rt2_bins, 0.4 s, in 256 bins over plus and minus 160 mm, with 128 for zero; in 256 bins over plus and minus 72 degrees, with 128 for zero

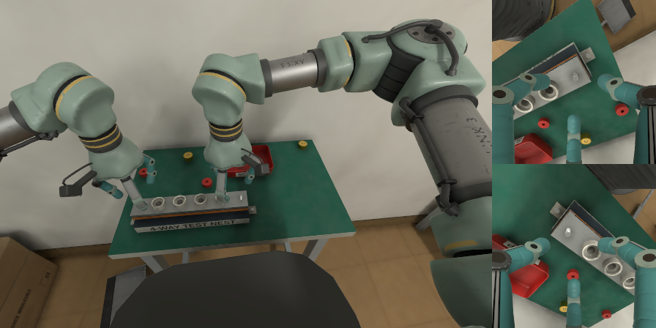R 422 -19 110, 0 0 -100, -14 99 0, 66, tips 0 -41 147, 36 20 146, -36 20 146. L 428 195 106, 1 0 -100, 5 100 0, 65, tips 0 41 147, 35 -20 147, -35 -20 146. Base. Camera 106 -10 502, 69 -10 -72, -14 -99 0

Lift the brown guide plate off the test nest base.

0 123 124 113 128 128 118 137 128 128 128 128 128 128 128 128 128 126 127 119 128 128 128 137 128 128 128 128 128 128 128 128 128 128 128 128
